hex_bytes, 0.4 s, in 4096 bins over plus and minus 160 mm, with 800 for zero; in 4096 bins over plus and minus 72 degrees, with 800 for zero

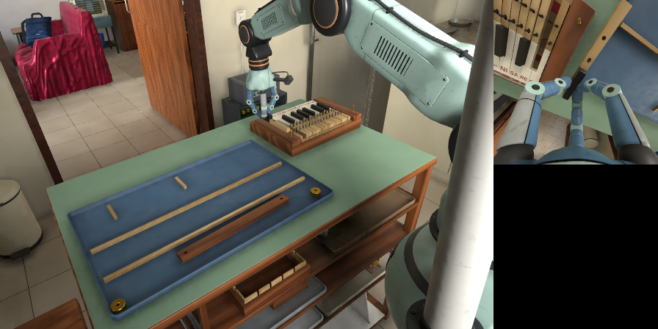R 29 474 1015, 7 100 0, -82 6 -56, 7, tips 0 -16 146, 6 7 143, -6 7 143. Base. Camera 1415, -3 55 84, 100 5 0

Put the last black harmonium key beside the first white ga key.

73047B8EA80C7EF802FFF800800800800800800800800800800800800
